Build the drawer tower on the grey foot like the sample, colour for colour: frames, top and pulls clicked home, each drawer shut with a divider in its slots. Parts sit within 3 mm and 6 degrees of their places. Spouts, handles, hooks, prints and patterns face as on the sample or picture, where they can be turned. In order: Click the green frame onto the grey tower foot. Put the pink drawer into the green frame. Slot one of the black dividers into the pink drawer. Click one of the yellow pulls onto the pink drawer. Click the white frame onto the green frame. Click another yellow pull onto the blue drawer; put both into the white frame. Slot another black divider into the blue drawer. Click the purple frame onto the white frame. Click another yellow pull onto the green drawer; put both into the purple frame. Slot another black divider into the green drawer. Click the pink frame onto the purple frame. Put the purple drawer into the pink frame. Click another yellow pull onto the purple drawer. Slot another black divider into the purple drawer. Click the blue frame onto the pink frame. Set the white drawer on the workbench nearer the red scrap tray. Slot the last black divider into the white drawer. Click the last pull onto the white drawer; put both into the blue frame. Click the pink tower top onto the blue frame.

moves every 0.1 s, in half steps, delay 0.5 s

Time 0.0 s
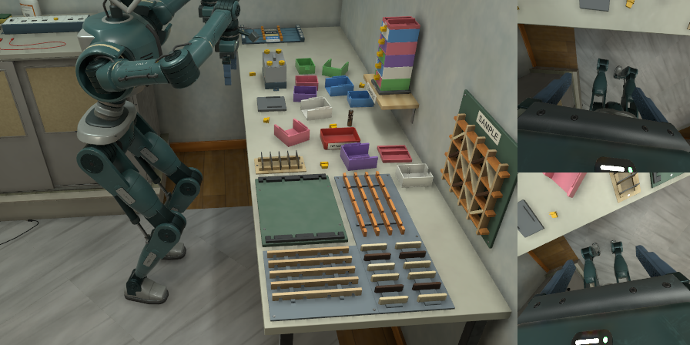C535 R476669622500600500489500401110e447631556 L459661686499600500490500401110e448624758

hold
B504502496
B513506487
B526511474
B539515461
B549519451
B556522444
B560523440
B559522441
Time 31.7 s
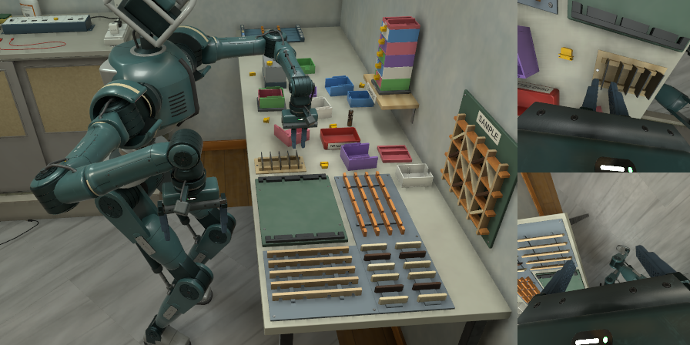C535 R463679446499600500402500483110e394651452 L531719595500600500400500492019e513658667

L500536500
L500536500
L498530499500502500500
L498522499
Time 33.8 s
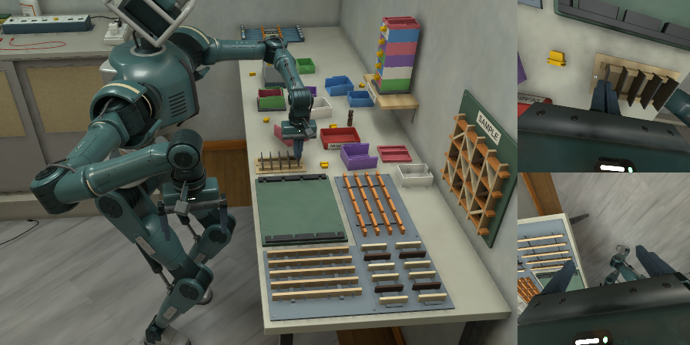C535 R463679446499600500402500483110e394651452 L531727595500600501400500494001e512661669

L477478630
L477482630498500499500
L477484630498502499500
L477486630497502501500
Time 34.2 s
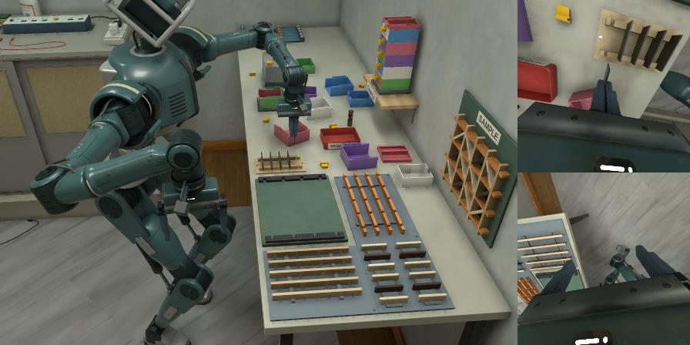C535 R463679446499600500402500483110e394651452 L527717618500600498400500494001e498655692

L477488630
L477490630498500499500
L478494631498500499500
Re500498500 L478498631497502501500e413500511
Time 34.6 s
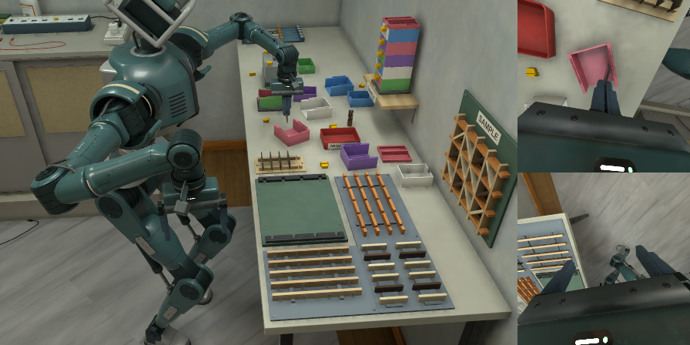C535 R463679446500600500402500483110e394651452 L522712646501600496400500495001e474654709

L479508627497502501500e427504507
L481518614
L485526580
L493530544
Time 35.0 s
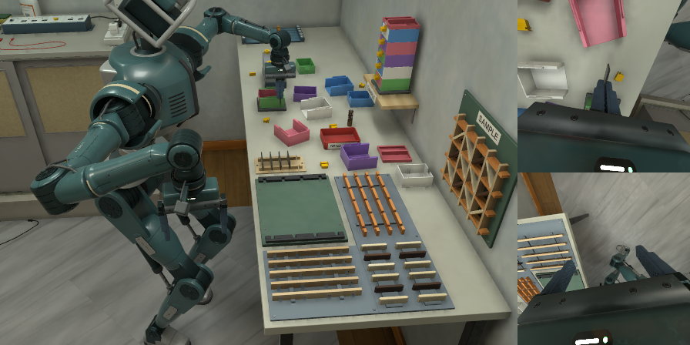C535 R463679446499600500402500483110e394651452 L518710669500600494400500496001e456652715

L499526515
L500518504
L500510500
L501504498498500499500
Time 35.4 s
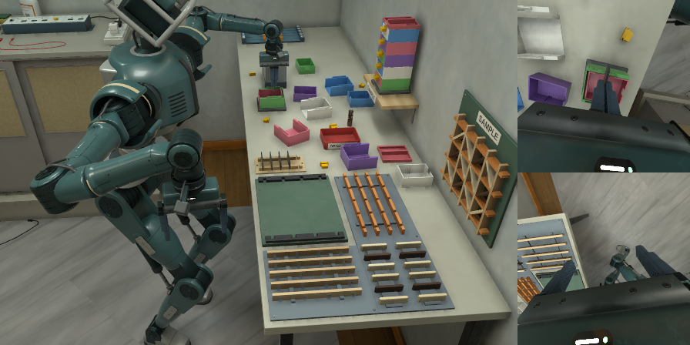C535 R463679446500600500402500483110e394651452 L513712698500600491400500496001e439652716

L501500498
hold
hold
L498500499502500501500
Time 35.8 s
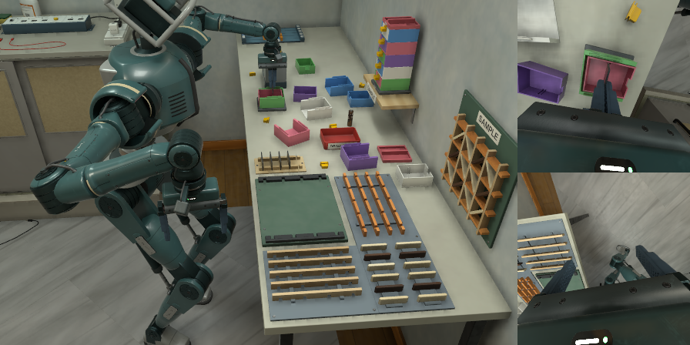C535 R463679446499600500402500483110e394651452 L512717701500600492400500496001e439652716

L496504498
L495506497501502503500
L496510500
L499510502
